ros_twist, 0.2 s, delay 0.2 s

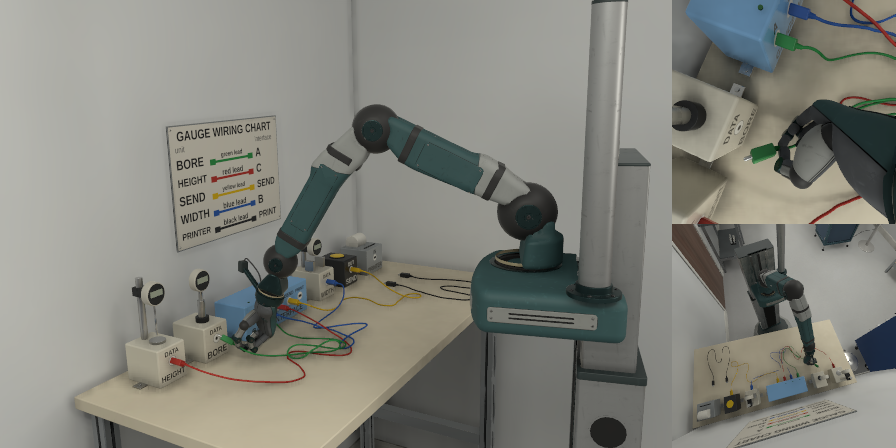R 680 81 36, 57 54 -63, -19 -65 -73, 0, tips 14 37 106, 20 48 107, 7 46 62. Base. Camera 9 1314 626, 32 -92 -22, -95 -32 -3

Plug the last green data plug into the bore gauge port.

twist: {linear: {x: -0.018, y: 0.001, z: 0.034}, angular: {x: -0.22, y: -0.24, z: 0.58}}
gripper: {position: 0.000}
thumb: {thumb_x: 0.000, thumb_y: 0.000, thumb_z: 0.000}
index: {index_x: 0.000, index_y: 0.000, index_z: 0.000}
middle: {middle_x: 0.000, middle_y: 0.000, middle_z: 0.000}
cmd_vel: {linear: {x: 0.000, y: 0.000}, angular: {z: 0.00}}
